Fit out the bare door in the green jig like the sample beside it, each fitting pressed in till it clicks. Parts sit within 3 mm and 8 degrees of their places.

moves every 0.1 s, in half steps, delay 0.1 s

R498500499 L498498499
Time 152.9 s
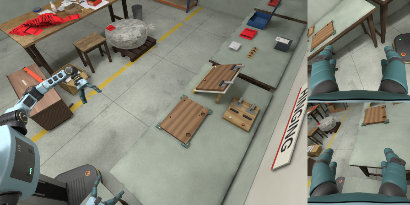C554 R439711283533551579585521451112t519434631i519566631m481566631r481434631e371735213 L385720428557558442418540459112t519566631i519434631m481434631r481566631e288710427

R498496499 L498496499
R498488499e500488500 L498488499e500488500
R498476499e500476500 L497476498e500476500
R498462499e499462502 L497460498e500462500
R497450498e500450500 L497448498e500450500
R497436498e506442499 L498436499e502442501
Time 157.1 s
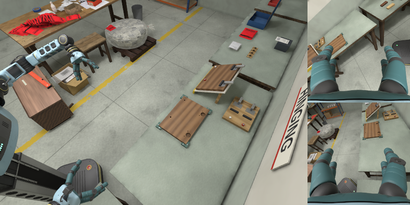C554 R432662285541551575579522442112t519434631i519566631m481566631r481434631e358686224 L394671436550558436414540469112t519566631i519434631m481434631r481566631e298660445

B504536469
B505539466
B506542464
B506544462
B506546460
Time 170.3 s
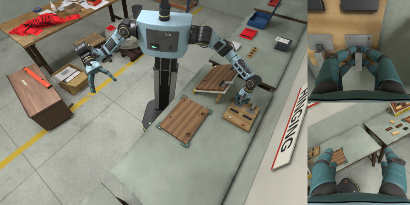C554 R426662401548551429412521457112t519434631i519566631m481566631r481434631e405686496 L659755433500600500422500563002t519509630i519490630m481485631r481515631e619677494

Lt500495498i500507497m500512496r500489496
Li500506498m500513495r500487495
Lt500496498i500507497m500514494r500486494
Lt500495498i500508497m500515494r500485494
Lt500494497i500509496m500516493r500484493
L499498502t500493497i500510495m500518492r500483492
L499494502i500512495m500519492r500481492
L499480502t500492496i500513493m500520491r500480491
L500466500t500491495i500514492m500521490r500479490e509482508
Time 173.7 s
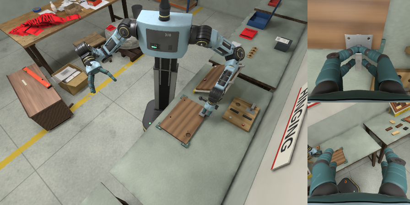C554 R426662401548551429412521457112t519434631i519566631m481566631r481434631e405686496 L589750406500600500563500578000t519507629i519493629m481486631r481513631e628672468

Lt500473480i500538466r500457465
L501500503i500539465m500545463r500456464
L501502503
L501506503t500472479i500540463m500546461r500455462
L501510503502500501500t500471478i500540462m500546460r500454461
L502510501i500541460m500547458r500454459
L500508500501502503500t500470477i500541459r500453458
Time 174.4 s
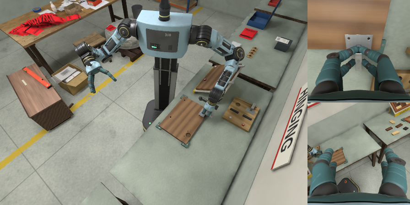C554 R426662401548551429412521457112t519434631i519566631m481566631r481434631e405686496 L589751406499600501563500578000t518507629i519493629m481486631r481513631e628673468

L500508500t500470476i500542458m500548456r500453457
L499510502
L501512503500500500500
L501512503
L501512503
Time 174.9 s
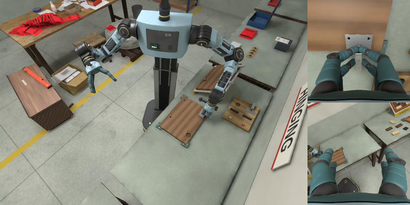C554 R426662401548551429412521457112t519434631i519566631m481566631r481434631e405686496 L589753406498600501564500577000t518507629i519493629m481486631r481513631e627674468

hold
L499506502
hold
hold
hold
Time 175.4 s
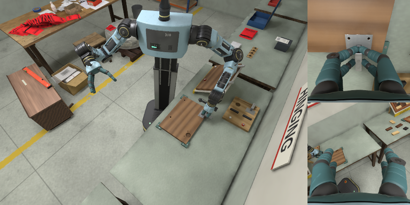C554 R426662401548551429412521457112t519434631i519566631m481566631r481434631e405686496 L589755406498600501563500577000t518507629i519493629m481486631r481513631e626675468

hold
L502500501
L502502501
L501508503
L501514503
L501520503
L501526503
L501528503i500541460r500453456
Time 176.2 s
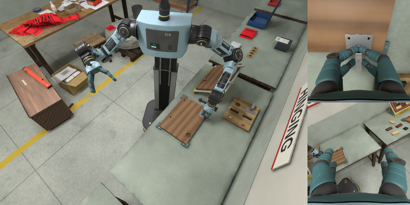C554 R426662402548551429413521457112t519434631i519566631m481566631r481434631e406685496 L589755406498600501564501577000t518507629i519493629m481486631r481513631e626675468

hold
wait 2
L502522501t500476484i500534473m500540470r500460470
L502518501t500491496i500513493m500516493r500484493
L502510501t500501500i500499500m500499500r500501500
L501504503t500503500i500496500m500497500r500503500
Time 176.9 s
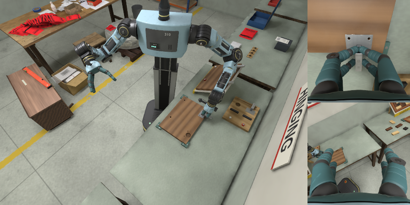C554 R426662402548551429413521457112t519434631i519566631m481566631r481434631e406686496 L589756406498600501564501577000t518507628i519493628m481486631r481514631e626675467

L502500501t500506501i500494501m500495500r500505500
L502492501t500520502i500480502m500485499r500515499
L502478504t500525503i500476503m500487500r500515500
L502462504t500518502i500484502m500492500r500509500
L506452502500496500500t500505501i500493501r500502500
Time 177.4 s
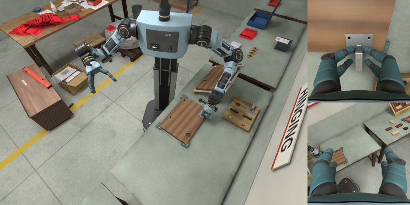C554 R426662401548551429412522457112t519434631i519566631m481566631r481434631e405686496 L589755406498600501563500577029t518523630i519478630m481474631r481526631e627675468

L517450499500492500500i500499500
L545460493500478500500
L578474491500462500500t500499500
L616486487500444500500
L646494488499428497500
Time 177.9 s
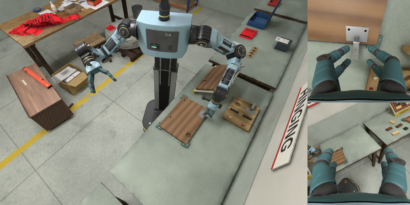C554 R426662401548551429413522457112t519434631i519566631m481566631r481434631e405686496 L595746405498600501555500583041t518529631i519472631m481472631r481529631e630670470

L668498495499418497500
L678500501499412497500
L680500512499410497500
L679500521499410497500
L677500532501410496500
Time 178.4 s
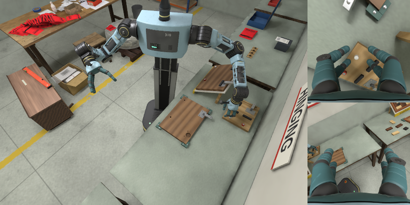C554 R426662401548551429413522457112t519434631i519566631m481566631r481434631e405686496 L630746404498600500498500600040t518529631i519472631m481472631r481528631e628670478

L676500541502410497500
L673502550502410497500
L664504556501414498500
L640508556499424497500
L613512550501438496500
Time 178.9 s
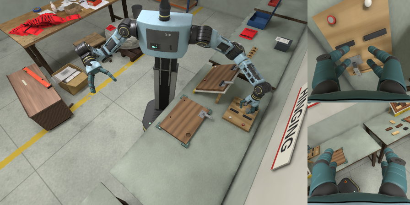C554 R426662401548551429413521457112t519434631i519566631m481566631r481434631e405686496 L665746412498600500441499580040t518528631i519472631m481472631r481528631e628671475

L577516536501458496500
L545518522502474497500
L521516511
hold
L502504504
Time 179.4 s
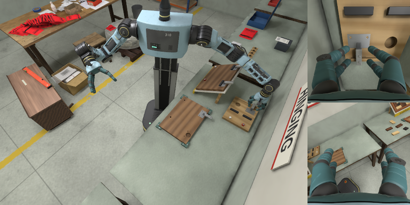C554 R426662401548551429412521457112t519434631i519566631m481566631r481434631e405686496 L678749418499600500423499564040t518528631i519472631m481472631r481528631e628672471

hold
hold
hold
L499500502498500499500t500495500i500504500m500505500r500495500
L499504502
L499510502t500495500i500504500
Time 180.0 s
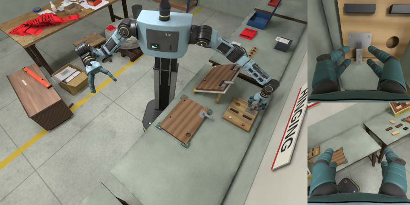C554 R426662401548551429412521457112t519434631i519566631m481566631r481434631e405686496 L678750418500600500422500563039t518528631i519472631m481473631r481528631e628672471

L498518503t500495500i500504500m500505500r500496500
L496522502t500495500i500504500m500504500r500496500
L497524501t500495500i500504500m500504500r500496500
L499520502t500495500i500504500m500504500r500496500
L499512502t500495500i500504500m500504500r500496500
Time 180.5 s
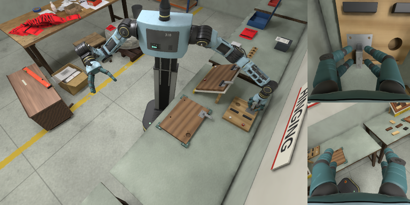C554 R426662401548551429412521457112t519434631i519566631m481566631r481434631e405686496 L678754418500600500422500563023t518519631i519479631m481480631r481521631e627673469

Lt500495500i500504500m500504500r500496500
Lt500495500i500504500m500504500r500496500
L499500502t500495500i500504500m500504500r500496500
Lt500495500i500504500m500504500r500496500
Lt500501500i500504501m500499500r500501500
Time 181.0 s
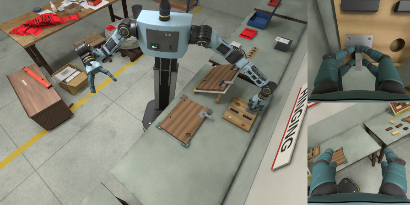C554 R426662401548551429412521457112t519434631i519566631m481566631r481434631e405686496 L678755418500600500422500563011t518512631i519485631m481484631r481516631e627674469

Lt500501500i500504501
Li500504501
Li500505500
Lt500493497i500509496m500509497r500491497
hold
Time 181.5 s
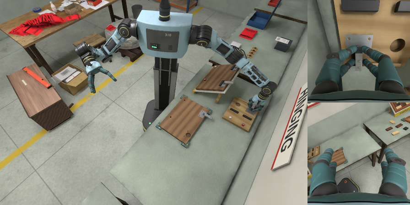C554 R426662401548551429412521457112t519434631i519566631m481566631r481434631e405686496 L678755418500600500422500563007t518512631i519489632m481483631r481517631e627674469

hold
Li500506497m500509497r500491497
Lt500497499i500506497m500510496r500490496
L499498502t500496499i500507497m500512496r500489496
L499492502t500495498i500508496m500513495r500487495
L499480502t500494498i500510496m500514495r500486495
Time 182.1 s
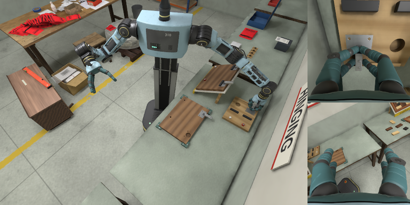C554 R426662401548551429412521457112t519434631i519566631m481566631r481434631e405686496 L678755418500600500422500563000t518508629i519494629m481486631r481515630e627674469

L499466502t500493497i500511495m500515494r500485494
L496452502500502500500i500512494m500516493r500484493e512478525
L488448500500504500500t500492496i500514493m500517492r500483493
L466454490500512500500t500491496i500515492m500518492r500482492
L440466478500522500500t500490495i500516491m500519491r500481491
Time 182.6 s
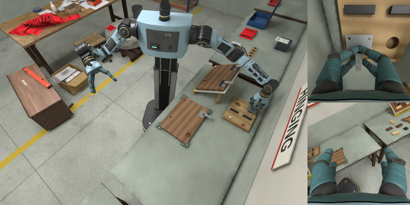C554 R426662401548551429412521457112t519434631i519566631m481566631r481434631e405686496 L677749418500600500423500564000t518507630i519494629m481486631r481515630e629671473

L404478461500536500500t500489494i500517490m500520490r500479490
L374488449500546500500t500488494i500518490m500522490r500478490
L350494438499554502500i500519489m500523489r500477489
L336498434499560502500t500487493i500520488m500524488r500476488
L329498432499562502500t500486493i500522487m500525487r500475488
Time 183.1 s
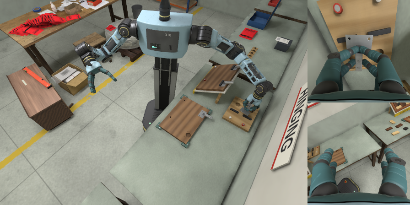C554 R426662401548551429412521457112t519434631i519566631m481566631r481434631e405686496 L656744408501600500444501583000t518507629i519494629m481486630r481514630e628671477

L328498431499562502500t500485492i500523486m500526486r500474487e503498459
L328498431501562503500
L328498431501562503500t500484491i500525484m500528484r500472485
L329498432501564503500
L331496430498564503500t500482490i500527482m500530483r500470483
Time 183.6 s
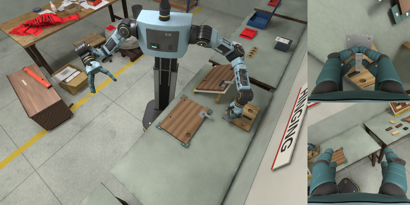C554 R426662401548551429412521457112t519434631i519566631m481566631r481434631e406685496 L625744395501600500479500598000t518507629i519494629m481486630r481514630e628671469

L331496430498564503500t500482489i500528481m500531482
L331496430499562502500t500481489i500529480m500532481r500469482
L330496428499562502500t500480488i500529479m500533480r500468481
L328494426499562502500i500530478m500534479r500467480
L332496429499562502500t500479487i500531477m500534478r500466479
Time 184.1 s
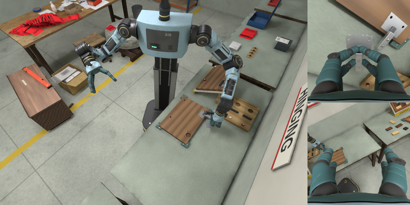C554 R426662401548551429412521457112t519434631i519566631m481566631r481434631e406685496 L588745380500600501526499596000t518507629i519494629m481487630r481514630e616681447

L339498431499560502500i500532476m500535477r500465478
L362504441497552501500t500478486i500533475m500536476r500464477
L389512454497542501500t500477485i500534474m500537475r500463476
L426520471497528501500t500476484i500534472m500538473r500463474
L458524484499516502500i500535471r500462473
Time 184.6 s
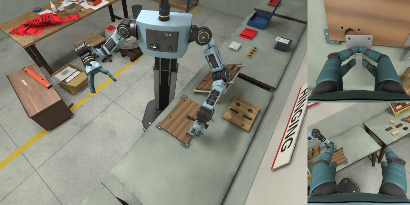C554 R426662401548551429412521457112t519434631i519566631m481566631r481434631e406685496 L561746368500600501557499582000t518507629i519494629m481487630r481514630e601686433

L482522495t500475483i500536470m500539471r500461472
L494514498i500537469m500540471
Lt500474482i500537468m500541470r500460471
Lt500473481i500538466m500541468r500459469
L502500501i500539465m500542467r500458468
